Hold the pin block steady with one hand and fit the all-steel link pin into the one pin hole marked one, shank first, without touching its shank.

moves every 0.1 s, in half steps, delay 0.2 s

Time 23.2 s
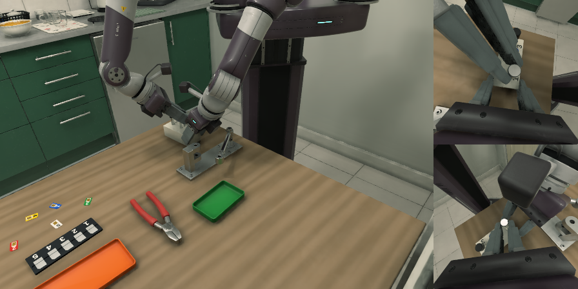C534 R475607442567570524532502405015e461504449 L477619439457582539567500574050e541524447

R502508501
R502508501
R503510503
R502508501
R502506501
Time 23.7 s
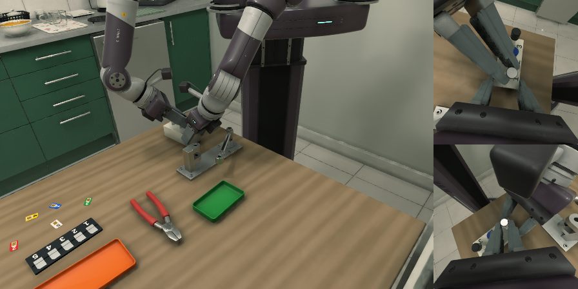C534 R475610442567571524532502405015e460507448 L477619439457582539567500574050e541524447

R503506503
R503506503
R502504501
R502506501
R502498501
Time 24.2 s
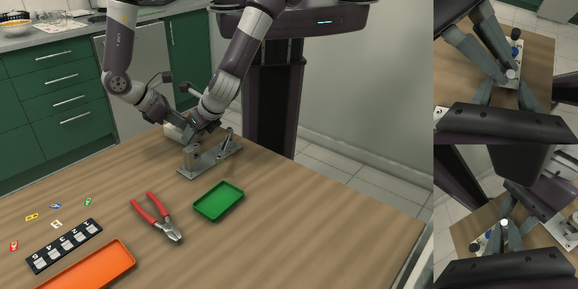C534 R475611442567570524532502405015e460509448 L477619439457582539567500574050e541524447

hold
hold
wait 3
R502498504499500502510
R502498504499500502506
R502498501
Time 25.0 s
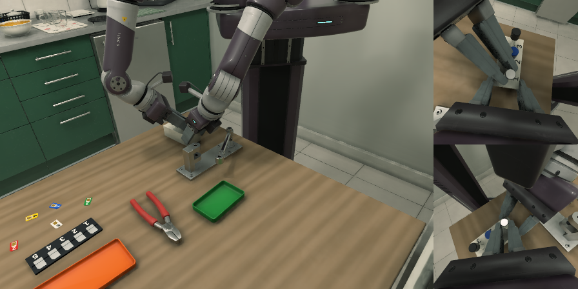C534 R475611442567571524532502405015e460508448 L477619439457582539567500574050e541524447

hold
R499494502
R494482501e491488495 Le501502498
R485468496500502500500e480472489 L502498501500500500518e501502498
R476458491500504500500e473462489 Le500502500
